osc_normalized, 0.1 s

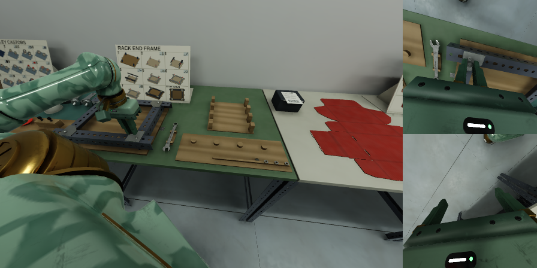R 341 -457 208, 0 -1 -100, 0 100 -1, 110. L 265 479 106, 1 0 -100, -59 81 0, 14. Base. Head 42 46. Camera 179 54 449, 51 47 -72, 67 -74 0

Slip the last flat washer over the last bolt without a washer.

[0.000, 0.000, 0.000, 0.000, 0.000, 0.000, -1.00, 0.002, 0.009, -0.040, 0.000, 0.000, 0.000, 0.80, 0.000, 0.000, 0.000, 0.000, 0.000]
